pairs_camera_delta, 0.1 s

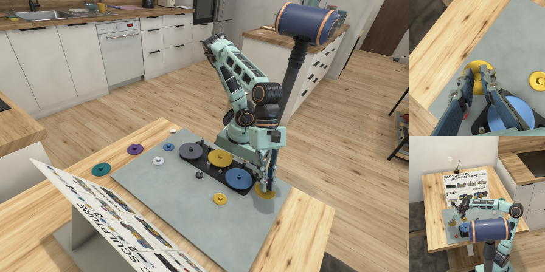R 196 152 660, 5 99 16, -97 9 -25, 15. Base. Camera 1372, 9 -79 -61

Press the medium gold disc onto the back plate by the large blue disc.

position x=-3 y=-28 z=+36 rotation rx=+0.4 ry=-0.2 rz=-0.6 grip=-15
